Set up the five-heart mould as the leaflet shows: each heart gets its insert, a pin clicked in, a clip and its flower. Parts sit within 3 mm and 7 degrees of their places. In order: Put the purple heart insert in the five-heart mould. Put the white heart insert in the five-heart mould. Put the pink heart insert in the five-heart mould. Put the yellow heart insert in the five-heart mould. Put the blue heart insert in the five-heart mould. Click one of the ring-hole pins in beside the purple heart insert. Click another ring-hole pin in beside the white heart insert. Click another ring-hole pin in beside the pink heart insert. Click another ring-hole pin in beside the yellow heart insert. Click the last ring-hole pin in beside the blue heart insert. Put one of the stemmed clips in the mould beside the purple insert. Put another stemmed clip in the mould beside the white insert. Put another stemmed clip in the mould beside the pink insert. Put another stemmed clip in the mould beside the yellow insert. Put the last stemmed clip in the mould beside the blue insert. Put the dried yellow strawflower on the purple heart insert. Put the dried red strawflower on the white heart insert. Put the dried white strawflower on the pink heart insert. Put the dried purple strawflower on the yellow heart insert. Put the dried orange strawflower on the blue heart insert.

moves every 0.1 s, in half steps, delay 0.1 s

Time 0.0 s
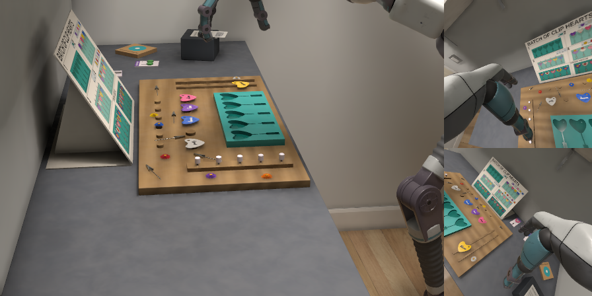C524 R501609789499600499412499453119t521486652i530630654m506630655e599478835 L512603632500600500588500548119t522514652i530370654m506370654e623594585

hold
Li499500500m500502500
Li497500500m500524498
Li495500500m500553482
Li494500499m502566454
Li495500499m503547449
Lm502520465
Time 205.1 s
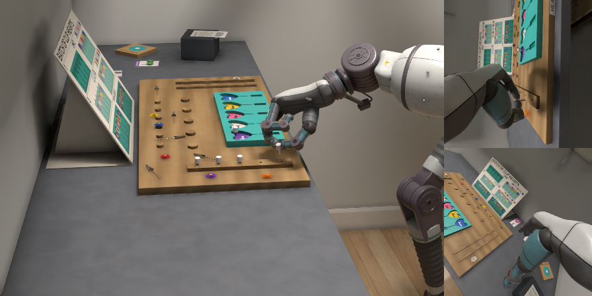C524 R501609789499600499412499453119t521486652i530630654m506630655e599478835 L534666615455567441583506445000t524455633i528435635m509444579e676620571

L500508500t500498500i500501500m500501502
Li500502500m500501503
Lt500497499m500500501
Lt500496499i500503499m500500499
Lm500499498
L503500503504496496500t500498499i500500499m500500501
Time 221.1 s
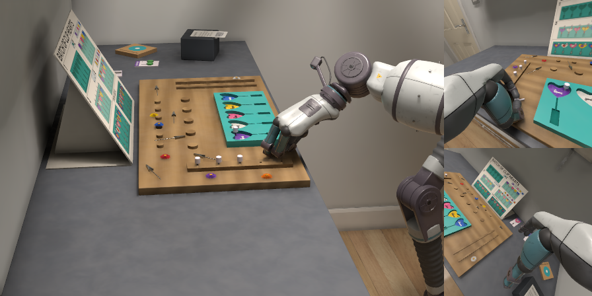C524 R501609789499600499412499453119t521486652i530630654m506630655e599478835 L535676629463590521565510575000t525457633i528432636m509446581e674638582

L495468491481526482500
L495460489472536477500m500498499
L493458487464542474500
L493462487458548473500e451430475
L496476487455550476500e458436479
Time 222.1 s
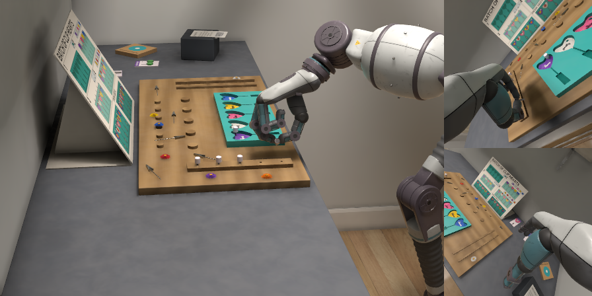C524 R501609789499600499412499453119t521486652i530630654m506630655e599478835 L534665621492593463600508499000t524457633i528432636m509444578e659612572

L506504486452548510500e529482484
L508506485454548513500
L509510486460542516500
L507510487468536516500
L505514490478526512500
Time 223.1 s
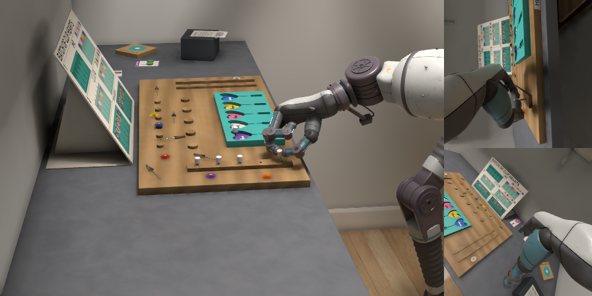C524 R501609789499600499412499453119t521486652i530630654m506630655e599478835 L535668615452560436583507445000t524457633i527432636m509445579e672611568

hold
hold
L501502501
L501504501m500500502
L501506501
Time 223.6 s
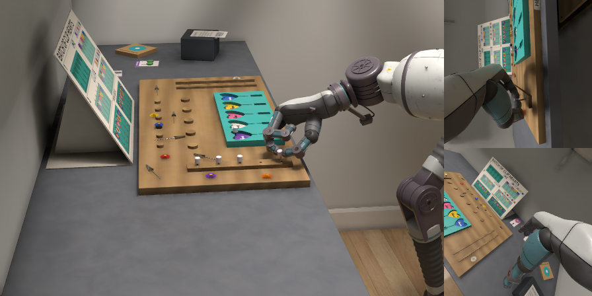C524 R501609789499600499412499453119t521486652i530630654m506630655e599478835 L535669615452560436583507445000t524457633i527432636m509446584e672611568

hold
L500502500
L500502500
hold
hold
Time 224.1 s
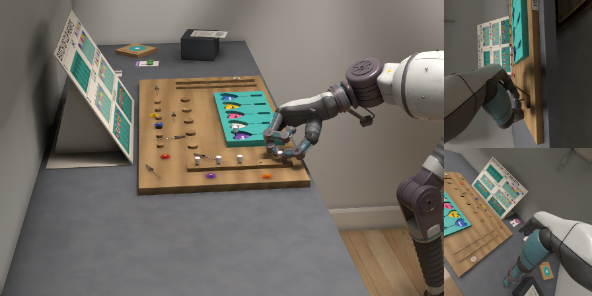C524 R501609789499600499412499453119t521486652i530630654m506630655e599478835 L535669615452560436583507445000t524457633i527432636m509445585e672612568

hold
L501502501
hold
L501502501
L501502501
L500504503
L500504503
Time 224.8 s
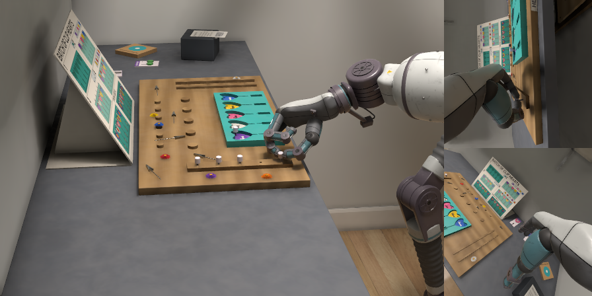C524 R501609789499600499412499453119t521486652i530630654m506630655e599478835 L535670615452560436583507445000t524457633i527432636m509445585e672612568

L501504501
hold
hold
hold
Lt500499499i500501499
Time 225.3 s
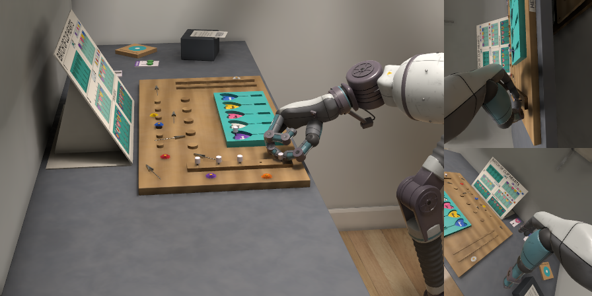C524 R501609789499600499412499453119t521486652i530630654m506630655e599478835 L536671616452560436583507445000t524457633i527432636m509445585e672613569

Lt500501500i500500501
Li500499500
Lt500501500
Lt500501500i500498499
Lt500504500i499493500m500500504
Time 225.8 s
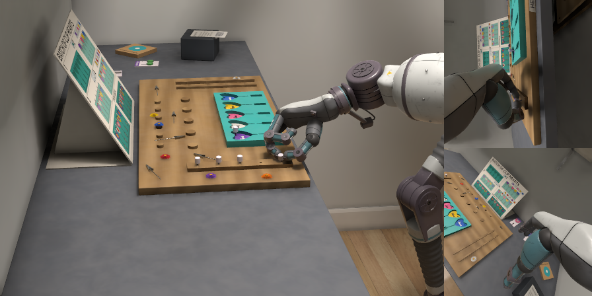C524 R501609789499600499412499453119t521486652i530630654m506630655e599478835 L536671616452560436583507445000t524459633i527431636m509445585e672613569

Lt500507500i499490499m500500505
Lt500508501i499490500m500500505
Lt500504500m500500504
Lt500500499
Lt500498500
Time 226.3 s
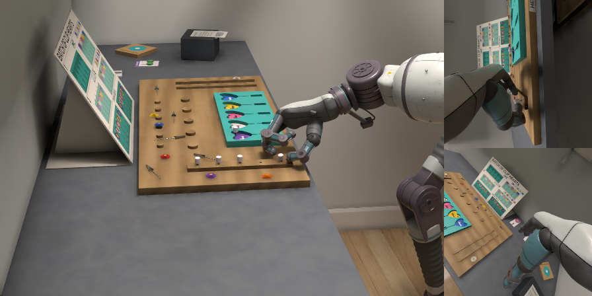C524 R501609789499600499412499453119t521486652i530630654m506630655e599478835 L536671616452560436583507445013t524466634i526419636m509446592e672612569

Lt500499500
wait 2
L500494500506502495500i500501500
L499486499516502488500t500498499i500503499m500500499
L497478494529502481500t500499500i500501500m499500500e493442481
L497476494540504473500t500499500i500501500
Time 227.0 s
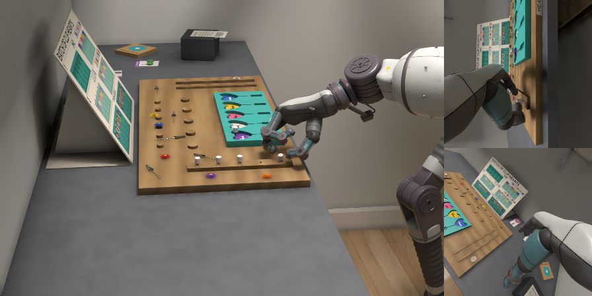C524 R501609789499600499412499453119t521486652i530630654m506630655e599478835 L536669616457571444583507445010t524463633i526421635m509446592e672606566

L497476491543504470500m500500501
L496478493542504471500
L496484493542504471500
L495490491542502471500
L495498491538502473500e482478501
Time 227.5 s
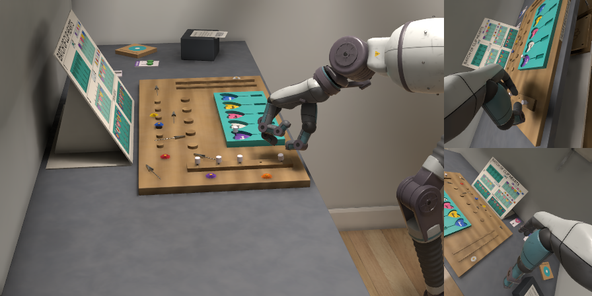C524 R501609789499600499412499453119t521486652i530630654m506630655e599478835 L536665615477595477583507445009t524463633i526421635m509446593e668590563

L496504496529502481500i500499500e490506504
L497506497519502488500
hold
hold
hold
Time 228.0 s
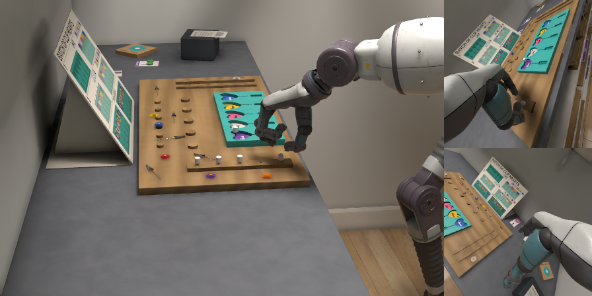C524 R501609789499600499412499453119t521486652i530630654m506630655e599478835 L535666615486599492583507444010t524463633i526420635m509446593e667590564

L501508499
L501518499
L501524499
L499524499
L499520499
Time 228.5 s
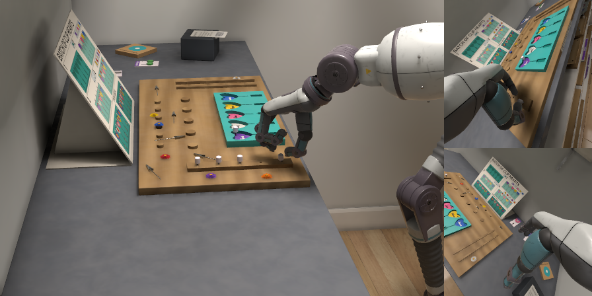C524 R501609789499600499412499453119t521486652i530630654m506630655e599478835 L536670615487599492583507444010t524463633i526420635m509446593e666592564

L500514500
hold
L501502501
Lt500499500i500502500
Lt500496500i500505500
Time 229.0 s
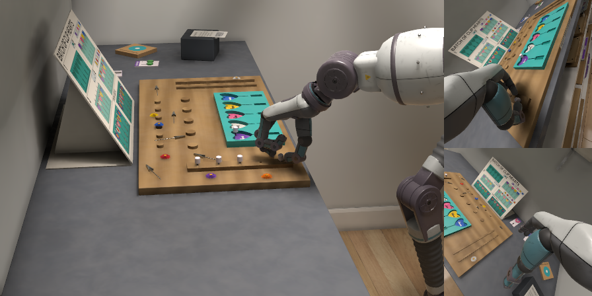C524 R501609789499600499412499453119t521486652i530630654m506630655e599478835 L536672615487599492583507444010t524463633i526420635m509446593e666593564

hold
Lt500497500i501505500
Lt500498500i501505500
Lt500498500i501505500
Lt500497500i500505500
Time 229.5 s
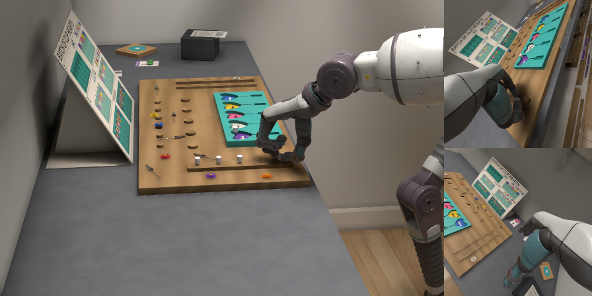C524 R501609789499600499412499453119t521486652i530630654m506630655e599478835 L536672615486599492583507444001t524458633i527428636m509446593e666593564

Lt500501500i500501500
Lt500499499i500502499m500500499
Lt501497498i501503497m500501496
hold
Lt501495498i501504498m500500496
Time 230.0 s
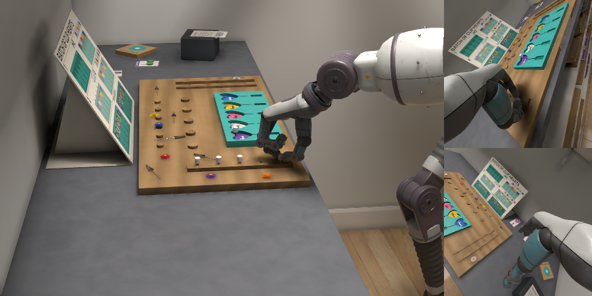C524 R501609789499600499412499453119t521486652i530630654m506630655e599478835 L536672615486599492583507445000t524458633i527430635m509446590e666593564

Lt500496499m500500496
Lm500500496
Li500504499m500500496
hold
L500496500m500500496
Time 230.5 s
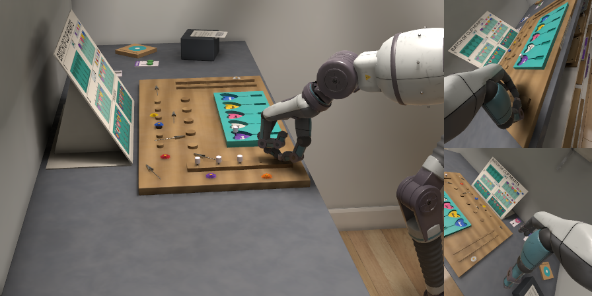C524 R501609789499600499412499453119t521486652i530630654m506630655e599478835 L536672615486599492583507445000t524458633i527430635m509446584e666593564

L500492500
L499492499m500500497
Lm500499498
hold
Lm500498498
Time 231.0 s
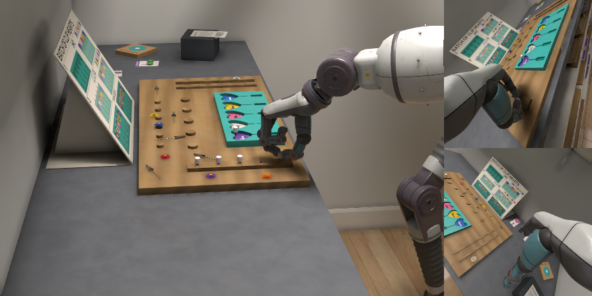C524 R501609789499600499412499453119t521486652i530630654m506630655e599478835 L535671615486599492583507445000t524458633i527430635m509444579e666593564

hold
L501506501
L501508501t501497499i501503499
L501506499t500499500i500501500
Lt500501500i500499500
hold
Lt500501500
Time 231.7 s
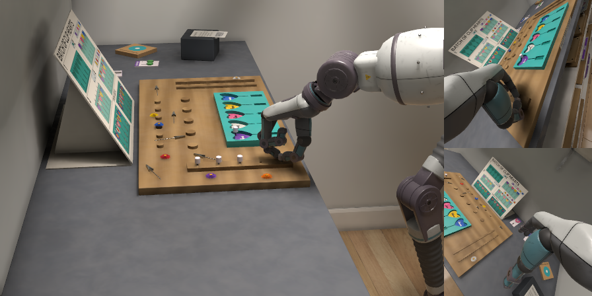C524 R501609789499600499412499453119t521486652i530630654m506630655e599478835 L536672615486599492583507445002t524458633i527429636m509444578e666593564

Lt500501500i500499500
Lt500504500i499497500
Lt500505500i499492500m500501505
Lt500503500i499493499m500501507
Li499496499m500500507
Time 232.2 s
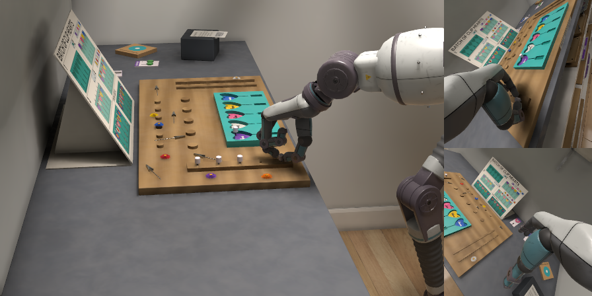C524 R501609789499600499412499453119t521486652i530630654m506630655e599478835 L536672615487599492583507445007t524462633i526425636m509444579e667593564

Lt500499500m500500507
L499502499i500501500m500500507
L497504497m500501506
hold
hold
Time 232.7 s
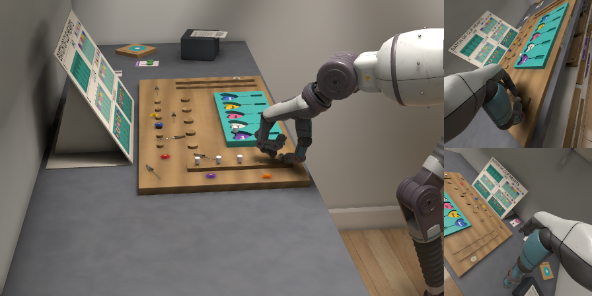C524 R501609789499600499412499453119t521486652i530630654m506630655e599478835 L535672615487599492583507445008t524462633i526422635m509445592e666594564

hold
Lt500497500i500503500
Lt500496500i500504500
Lt500496500i500505500
Lt500497500i500505500
Lt500497500i500505500
Lt500501500i500502500
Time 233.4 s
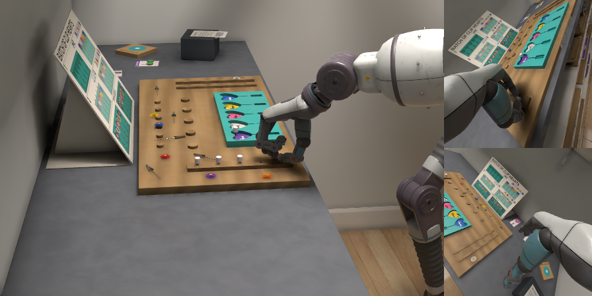C524 R501609789499600499412499453119t521486652i530630654m506630655e599478835 L535672615486599492583507445001t524458633i527427635m509446593e666594564

Lt500500499i500501499
Lt501497498i501502498m500500496
L501502501
L503502506t501496499i501503499m500500496
L503498506i500503499m500500496
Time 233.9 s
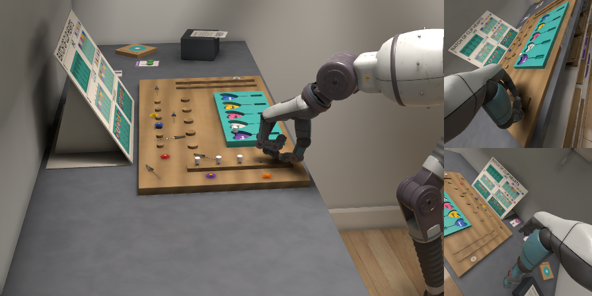C524 R501609789499600499412499453119t521486652i530630654m506630655e599478835 L536673615486599492583507445000t524457633i528429634m509446589e666594564

L503494503m500500496
L500494500i500504499m500500496
L500496500t501496499m500500496
Lm500500496
hold
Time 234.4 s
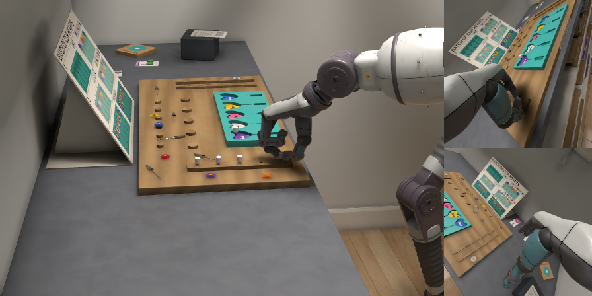C524 R501609789499600499412499453119t521486652i530630654m506630655e599478835 L536672615486599492583507444000t524457633i527429635m509446583e667594564

Lm500499497
L500494500
L500486500
L493476504
L480470511
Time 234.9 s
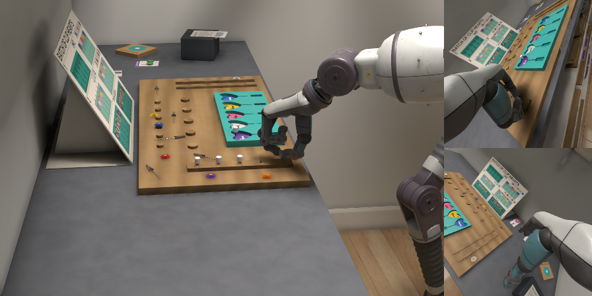C524 R501609789499600499412499453119t521486652i530630654m506630655e599478835 L536670615486599492583507445000t524457633i527429635m509445579e666593564

L457466524
L434464541e430490519
L420464561e413488527
L417464578e404490535
L422472593e404496541
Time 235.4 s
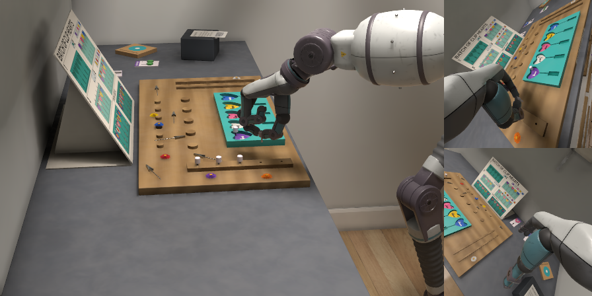C524 R501609789499600500412499453119t521486652i530630654m506630655e599478835 L522661624487599492583507444000t524457633i527429635m509445579e653591568

L435486603e411502546
L453502610e421510547
L470510617e432514545
L488524613e447522540
L506534596
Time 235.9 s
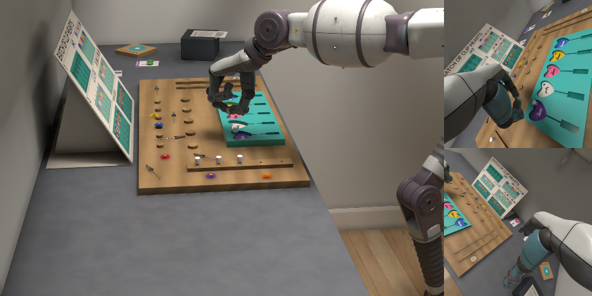C524 R501609789500600500412499453119t521486652i530630654m506630655e599478835 L506659656487599492583506445000t524457633i527429635m509445579e626593582

L515538571
L517540544
L512532524
L505522509
L500512500
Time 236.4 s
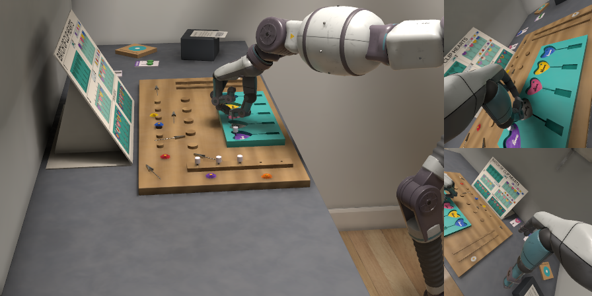C524 R501609789499600499412499453119t521486652i530630654m506630655e599478835 L509668670487599492583507445000t524457633i527429635m509445579e624600586

hold
hold
hold
L501502499
L502504496
L499504496
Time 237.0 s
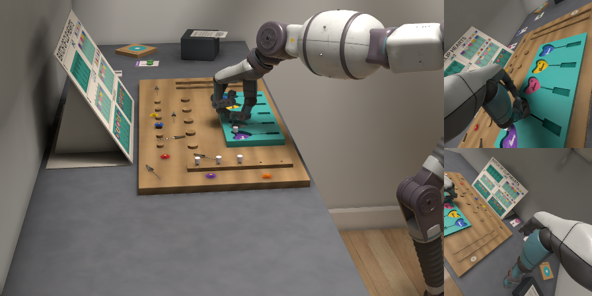C524 R501609789499600499412499453119t521486652i530630654m506630655e599478835 L509670670486599492583507444000t524457633i527429635m509445579e624600586

L497504497
L497504500
L499504501
hold
L500502500
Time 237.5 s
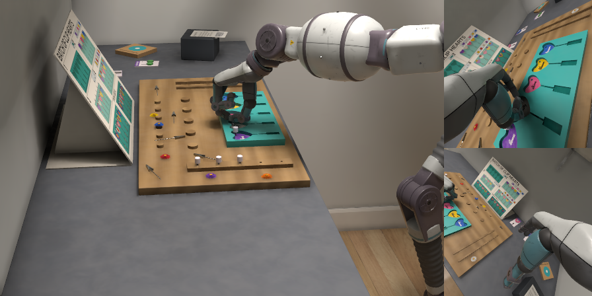C524 R501609789499600499412499453119t521486652i530630654m506630655e599478835 L508671669487599492583507444000t524457633i527429635m509445579e624601586

hold
hold
L501500501
L504500504t500497499
Lt500499500i500501500
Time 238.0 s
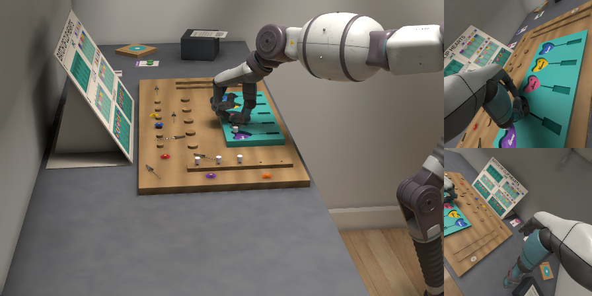C524 R501609789499600499412499453119t521486652i530630654m506630655e599478835 L509671670486599492583507445000t524457633i527429635m509445579e624601586

Lt500501500i500499500
hold
Lt501501500i500499500
Li500499500
Lt500503500i499497500
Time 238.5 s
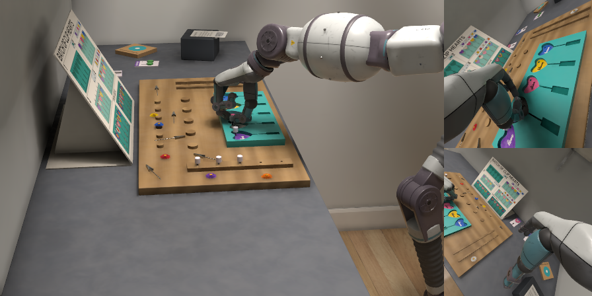C524 R501609789499600499412499453119t521486652i530630654m506630655e599478835 L509671670486599492583507445002t524459634i527428636m509445579e624601586

Lt500505499i499496499
Lt500504500i500496500m500500502
Lt500501500i500497500m500501507
Lt500499500m500500507
L501498501m500500508
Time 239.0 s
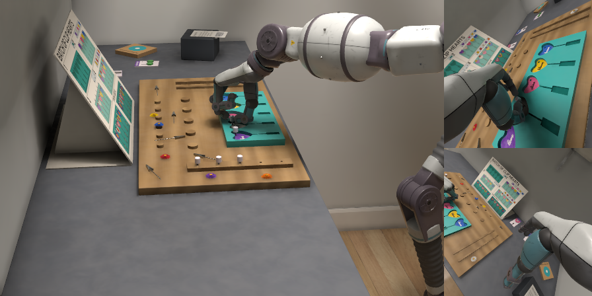C524 R501609789499600499412499453119t521486652i530630654m506630655e599478835 L509671670486599492583507445008t524463633i527423635m509445584e624601586

L501496501t500497500i500502500m500500508
Lt500495500i500505500
Li500505500
Lt500497500i501505500
Lt500497500i501505500
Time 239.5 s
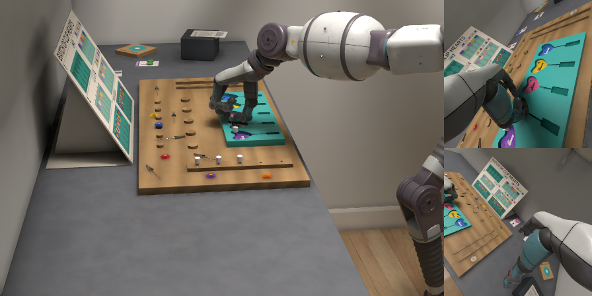C524 R501609789499600499412499453119t521486652i530630654m506630655e599478835 L509670670486599492583507445001t524458633i527427636m509445593e624601586

Lt500501500i500501500
Lt500499498i500502498m500500498
Lt501497498i501503498m500501496
L500500500
Lt501496499i501503499m500500496
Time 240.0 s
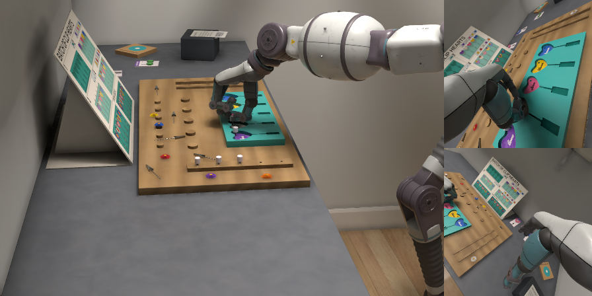C524 R501609789499600499412499453119t521486652i530630654m506630655e599478835 L509670670486599492583507445000t524457632i528429635m509446590e624601586

Li500503499m500500496
Li500504499m500500496
Lm500500496
Lt501494498i501505498m500500496
L500502500t502489495i502510494
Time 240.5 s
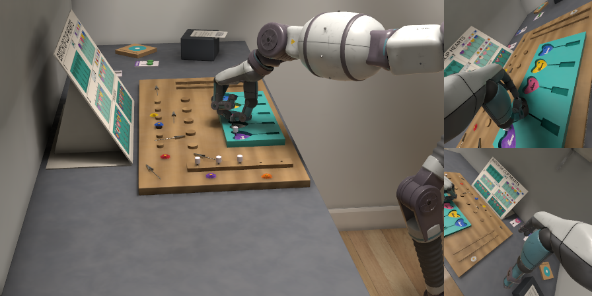C524 R501609789499600499412499453119t521486652i530630654m506630655e599478835 L509670670486599492583507445000t524457633i527430635m509446584e624601586

L500504500t502483492i503515491m500499498
L501506499m500499498
L501510499i503515492m500499498
L501516499m500499498e500500500
L501520499
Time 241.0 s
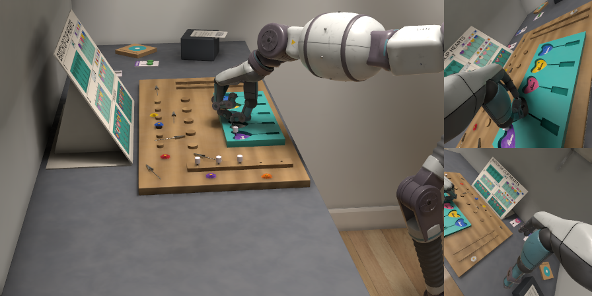C524 R501609789499600499412499453119t521486652i530630654m506630655e599478835 L509671670486599492583507444000t523456632i527430635m509445580e624601586

L502524496
L503526497
L503526497
hold
hold
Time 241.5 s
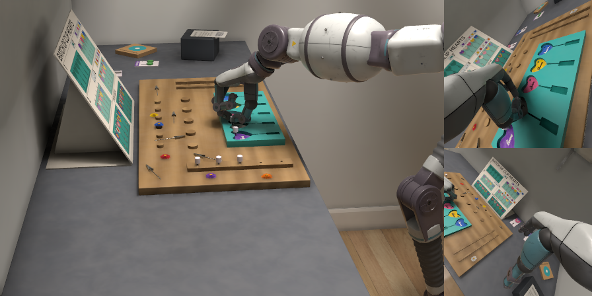C524 R501609790499600499412499453119t521486652i530630654m506630655e599478835 L509671670486599492583508445000t523455632i527430635m509444579e624601586

L501516499
L500510500
L500502500
L500496500
L500496500
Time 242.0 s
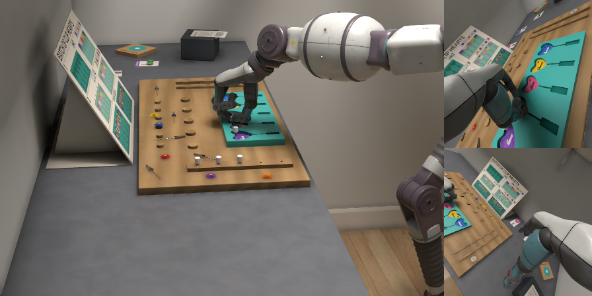C524 R501609789500600499412499453119t521486652i530630654m506630655e599478835 L509671670487599492583507445000t523455632i527430635m509444579e624601586

L500496500
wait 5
L500496500
hold
hold
hold
L500500500t502492496i502508496
